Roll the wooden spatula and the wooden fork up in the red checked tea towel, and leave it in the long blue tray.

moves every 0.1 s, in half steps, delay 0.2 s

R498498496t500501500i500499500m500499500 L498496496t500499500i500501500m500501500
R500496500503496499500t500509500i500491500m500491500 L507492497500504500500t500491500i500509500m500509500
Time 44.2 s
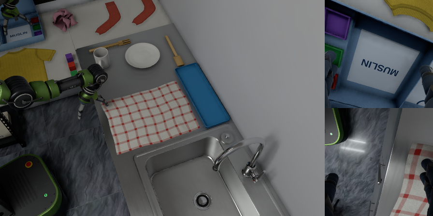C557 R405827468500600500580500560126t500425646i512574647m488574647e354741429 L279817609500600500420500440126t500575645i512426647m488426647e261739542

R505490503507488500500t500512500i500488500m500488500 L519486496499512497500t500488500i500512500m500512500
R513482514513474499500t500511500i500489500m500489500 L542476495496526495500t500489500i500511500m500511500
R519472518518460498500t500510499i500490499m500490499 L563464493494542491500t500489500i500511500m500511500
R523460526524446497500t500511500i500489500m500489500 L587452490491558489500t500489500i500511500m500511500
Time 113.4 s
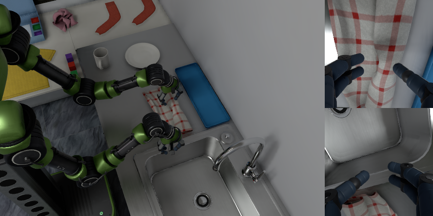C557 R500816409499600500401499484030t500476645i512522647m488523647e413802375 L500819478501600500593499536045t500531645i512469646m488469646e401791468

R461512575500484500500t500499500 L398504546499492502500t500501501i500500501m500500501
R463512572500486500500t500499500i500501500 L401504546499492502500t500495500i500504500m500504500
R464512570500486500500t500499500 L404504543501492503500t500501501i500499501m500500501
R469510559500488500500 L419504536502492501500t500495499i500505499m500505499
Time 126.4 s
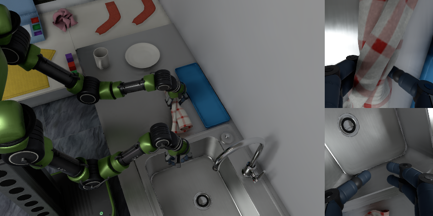C557 R508813392500600500400500496024t500479646i512520646m488520647e418800371 L510825475500600500594500533017t500515642i512480646m488481646e408786467

L497482501
hold
hold
hold
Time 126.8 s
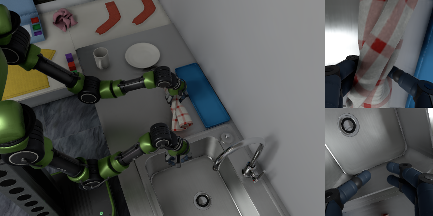C557 R508813392500600500400500496024t500479646i512520646m488520647e418800371 L510821474500600500594500533017t500515642i512480646m488481646e409785467

L508492510502500497500
L522486520504500491500
L544480535508498481500
L564478544508498474500
L583482545512498469500
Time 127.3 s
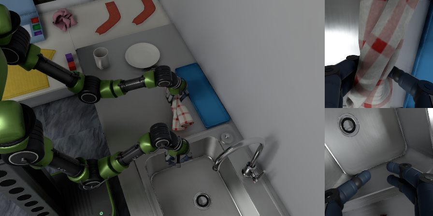C557 R508813392500600500400501496024t500479646i512520646m488520647e418800371 L512820476502600501594498533017t500515642i512480646m488481646e409785468

L594488543511500466500
L590500542510500471500
L581510544509500477500
L564520544
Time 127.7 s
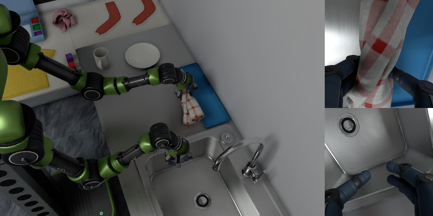C557 R508813392501600500400501496024t500479646i512520646m488520647e418800371 L525817483518598507592480534017t500515642i512480646m488481646e414781469

L548528540503500492500
L534534531
L526536523m500518493
L517534514
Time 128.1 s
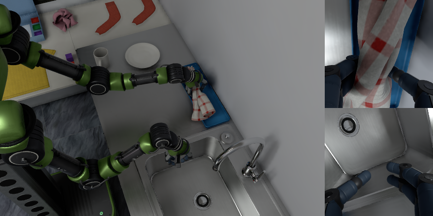C557 R508813392500600500400501496024t500479646i512520646m488520647e418800371 L539820491528596511590470533017t500515642i512480646m488481646e421773472

L512530508t500482492i500519493
L505522503
L500512500
L497504501
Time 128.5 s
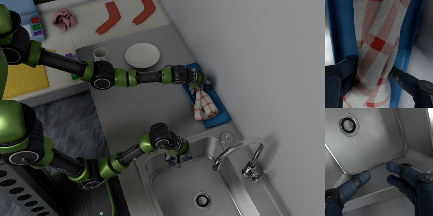C557 R508813392500600500400501496024t500479646i512520646m488520647e418801371 L543827494528595511590470533017t500515642i512480646m488481646e425767474

hold
hold
hold
hold
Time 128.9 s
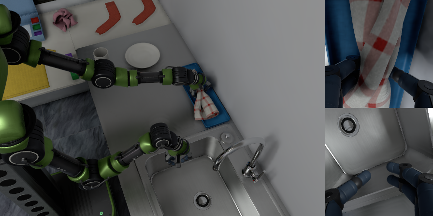C557 R508813392500600500400501496024t500479646i512520646m488520647e418801371 L543829494528595511589469533017t500515642i512480646m488481646e427765474

hold
L494496501
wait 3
Li500518493m500517493
L496496499t500491497i500510496m500509497
L496494499t500509502i500495500m500494500
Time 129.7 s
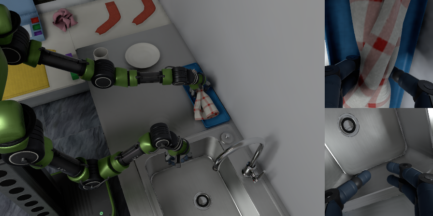C557 R508813392500600500400500496024t500479646i512520646m488520647e418800371 L543829494528595511589470533017t500515642i512480646m488481646e426765474

Lt500522503i500484500m500483500
L496492499t500524503i500482501m500481501
hold
L494494501t500507500i500494500m500494500
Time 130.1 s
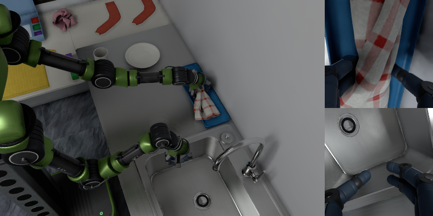C557 R508813392500600500400500496024t500479646i512520646m488520647e418800371 L543828494528595511589469533039t500527645i512472646m488472646e426766474

Lt500501500
L496496502
L497494501
hold
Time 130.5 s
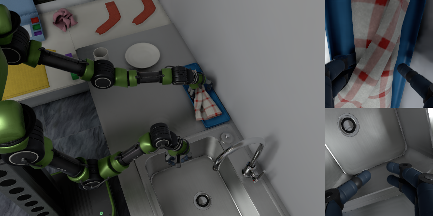C557 R508813392500600500400500496024t500479646i512520646m488520647e418800371 L543828494528595511589470533059t500538645i512463647m488463646e426766474

L496492499
L494486498
L494474498
L489458498
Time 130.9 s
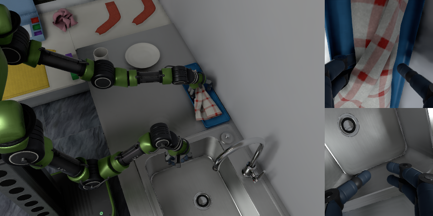C557 R508813392500600500400500496024t500479646i512520646m488520647e418800371 L543827494528595511589470533058t500538645i512463647m488463646e426766474

L486442495
L475432490
L466424482
L447428468
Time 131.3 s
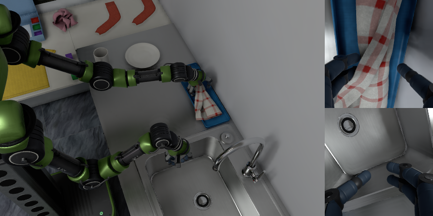C557 R508813392500600500400500496024t500479646i512520646m488520647e418800371 L542820494529595511589469533058t500538645i512463647m488463646e424769474

L430430457
L417434448
L410434443498500499500
L409436442
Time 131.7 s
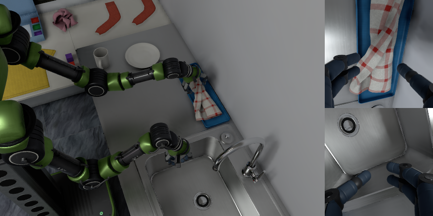C557 R508813392500600500400500496024t500479646i512520646m488520647e418800371 L533807488529595511589469533058t500538645i512463647m488463646e417777471

L414442445
L430454457
L450468470
L473482483
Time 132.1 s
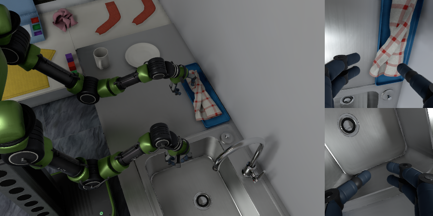C557 R508813392500600500400500496024t500479646i512520646m488520647e418800371 L518797478530595510589468533058t500538645i512463647m488463646e408786467

L487490494
hold
L497498501
hold
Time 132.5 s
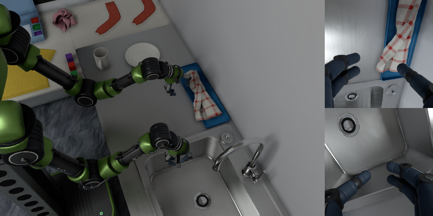C557 R508813392500600500400500496024t500479646i512520646m488520647e418800371 L513794475529595510589469533058t500538645i512463647m488463646e405788465

hold
hold
hold
L500500500
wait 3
R503498514501498498500t500498500i500502500m500502500 L492496509500498500500
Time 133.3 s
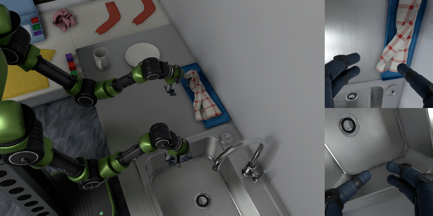C557 R508813392500600500400500496024t500479646i512520646m488520647e418800371 L513794475529595510589469533058t500538645i512463647m488463646e405788465

R509500533501494496500t500496500i500503500m500504500 L484496516
R522502564501490491500t500497500 L473494532
R531504589502486487500t500497500i500504500m500504500 L465494544500498500500
R537504608504484483500t500498500 L458494554500496500500
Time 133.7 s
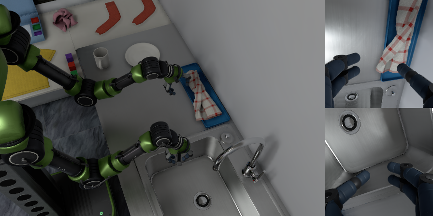C557 R510813395502600501400502494029t500476646i512522646m488522647e419800372 L512793477529595511589469533058t500538645i512463647m488463646e405788465

R539504619505482482500t500496500i500504500m500504500 L454492556500496500500
R542506622504482481500 L452492559500496500500
R542506622504482481500t500496500i500503500m500503500 L452492559500496500500
R542506622504482481500i500503500m500502500 L454492556500496500500
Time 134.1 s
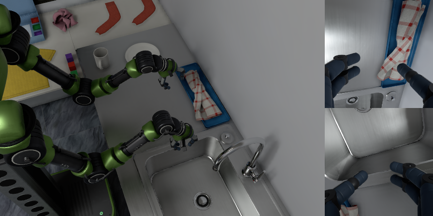C557 R517814414511599503402511484036t500473646i512526646m488526647e421798377 L505792486529595511588469535058t500538645i512463647m488463646e401791469

R542506622505482482500t500497500i500503500m500503500 L456494553500496500500
R542506619505482482500 L464494541500496500500
R541510616505482482500t500499500 L472496530
R538516607503486485500
